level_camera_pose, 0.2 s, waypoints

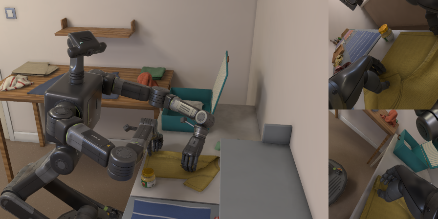R -68 921 1433, 1 100 0, 15 0 99, 22, tips 15 28 124, 21 65 125, 4 65 125, -13 66 122, -28 68 109. L 108 925 1322, -1 100 0, 56 0 83, 30, tips 15 -24 124, 21 -69 125, 4 -69 125, -12 -70 122, -28 -72 109. Base. Camera 951, 0 44 90, 100 0 0
R483730608501600500515500599022t500500500i500500500m500500500r500500500l500500500 L527731581499600500556500583030t500500500i500500500m500500500r500500500l500500500 B500500500

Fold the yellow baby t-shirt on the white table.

R483733608501600500515500599022t500501500i500501500m500500499 L527733581500600500556500583029l501500500
